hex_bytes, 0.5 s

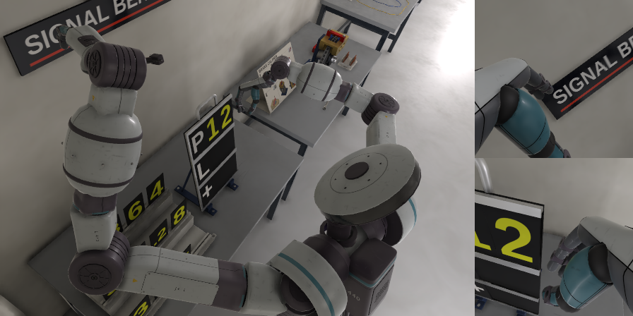R 159 1079 1176, -9 89 -45, -81 20 55, 26, tips 21 35 153, 30 81 155, 6 81 155. L -304 549 705, -34 87 36, 59 49 -64, 119, tips 21 14 152, 30 -130 154, 6 -130 154. Camera 1511, 9 77 63, 99 -11 0

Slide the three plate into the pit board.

B55548BB67B37F67D4C848008008008008008008008008007F98057FD8008007FF000800800800800800800800800800
